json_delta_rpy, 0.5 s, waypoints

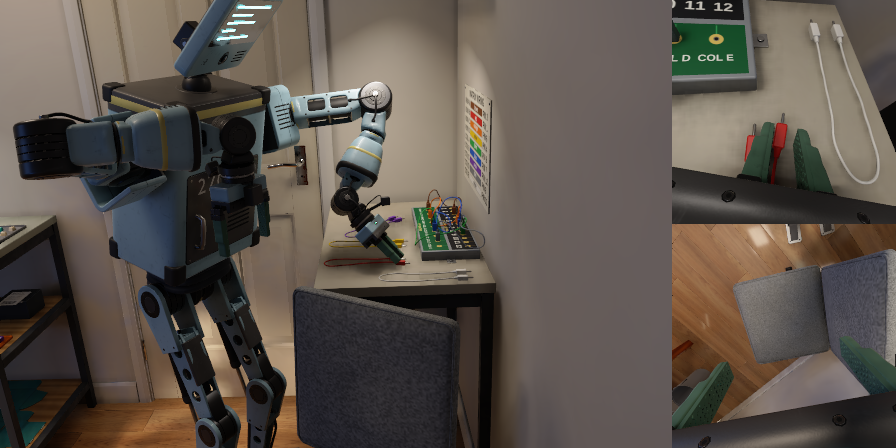R 377 -264 247, 0 0 -100, 1 100 0, 110. L 439 266 25, 69 12 -72, 18 -98 0, 22. Base. Camera 1125 -1091 637, -51 80 -32, 85 52 -6

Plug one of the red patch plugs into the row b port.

{"right": {"position": {"x": 0.0, "y": 0.0, "z": -0.2}}, "left": {"position": {"x": 0.1, "y": -0.4, "z": -11.0}}}
